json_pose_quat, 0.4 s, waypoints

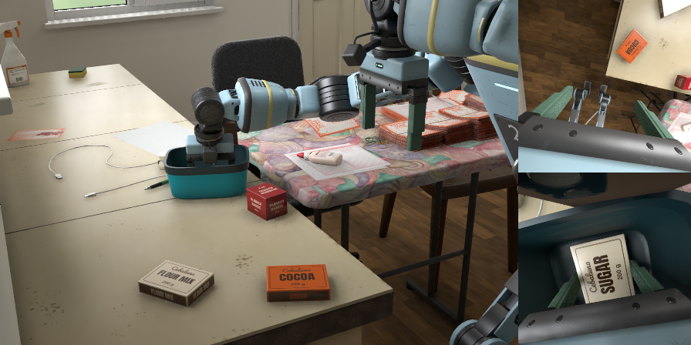R 528 -632 733, -6 -20 -98, -93 36 -1, 84. L 431 -40 1015, 0 0 -100, 0 -100 0, 110. Camera 985 720 1326, -37 -85 -38, -91 41 -4
{"right": {"position": [0.528, -0.632, 0.733], "rotation": [0.083, 0.563, -0.820, 0.065], "gripper": 0.084}, "left": {"position": [0.431, -0.040, 1.015], "rotation": [0.000, 1.000, 0.001, 0.000], "gripper": 0.110}}

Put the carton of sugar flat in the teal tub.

{"right": {"rotation": [0.082, 0.566, -0.818, 0.068], "gripper": 0.110}, "left": {"position": [0.428, -0.029, 1.015]}}
